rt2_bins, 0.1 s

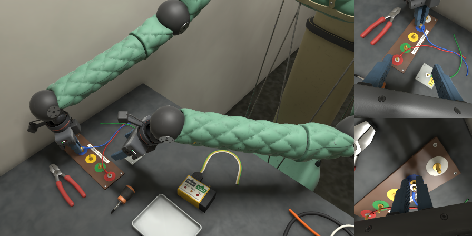R 963 -236 808, -15 7 -99, -31 -95 -2, 12. L 870 -67 918, 37 -58 -72, -85 -52 -2, 70. Camera 1057 433 1585, -42 -54 -73, -79 61 0

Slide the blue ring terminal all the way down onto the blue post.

0 129 128 130 129 130 128 255 129 128 127 128 128 128 93
